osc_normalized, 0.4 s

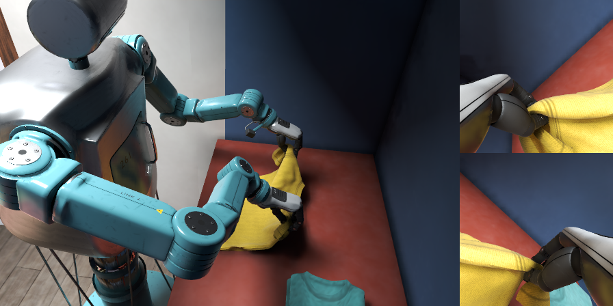R 524 16 127, 22 1 -98, 98 1 22, 0, tips 17 39 124, 21 53 126, 3 46 125. L 522 306 127, 21 0 -98, -98 0 -21, 0, tips 19 -44 123, 23 -55 127, 5 -42 122. Base. Camera 459 -643 886, -11 77 -63, 99 15 1

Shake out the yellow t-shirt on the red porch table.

[0.225, -0.007, -0.185, -0.006, -0.041, -0.002, 1.00, 0.000, 0.000, 0.000, 0.000, 0.000, 0.000, 0.000, 0.000, 0.000, 0.230, 0.002, -0.184, 0.005, -0.043, -0.001, 1.00, 0.000, 0.000, 0.000, 0.000, 0.000, 0.000, 0.000, 0.000, 0.000, 0.000, 0.000, 0.000]
